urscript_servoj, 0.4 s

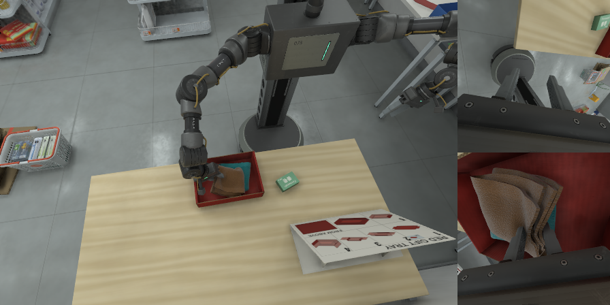R joints 98 47 -127 57 -63 49 -84, 563 -465 54, -6 47 -88, 12 -87 -47, 30. L joints 127 66 -116 123 -62 30 -23, 424 309 221, 2 -47 -88, 3 -88 47, 50. Torso joints 682. Base. Camera 921 -436 995, -45 3 -89, 12 99 -2
servoj([1.7118, 0.8247, -2.2162, 0.9964, -1.0943, 0.8558, -1.4589]) # right
rq_move(186) # right
servoj([2.2187, 1.1471, -2.0211, 2.1484, -1.0902, 0.5308, -0.4035]) # left
rq_move(140) # left
set_torso([0.682])
set_base([0.000, 0.000, 0.0000])

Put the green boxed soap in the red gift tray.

servoj([1.7410, 0.8160, -2.2722, 0.9557, -1.1106, 0.8579, -1.4996]) # right
servoj([2.2191, 1.1478, -2.0210, 2.1493, -1.0904, 0.5306, -0.4034]) # left
set_base([0.000, 0.000, -0.0002])
